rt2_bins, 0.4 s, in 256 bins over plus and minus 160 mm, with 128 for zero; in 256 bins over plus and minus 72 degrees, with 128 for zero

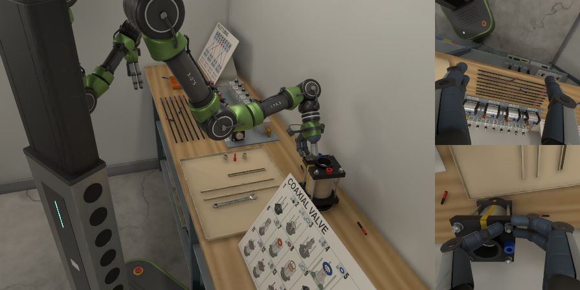R 505 -481 1028, 0 1 -100, 60 80 0, 12, tips 0 -15 129, 12 14 130, -12 15 130. L 414 320 1136, 0 0 -100, 42 91 0, 126, tips 0 75 145, 12 -74 147, -12 -74 147. Base. Camera -518 -900 1780, 65 52 -55, 63 -78 1

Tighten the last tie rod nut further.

0 128 126 138 126 125 124 230 128 128 128 128 128 128 128 128 128 128 128 128 128 128 128 0 128 128 128 128 128 128 128 128 128 128 128 128
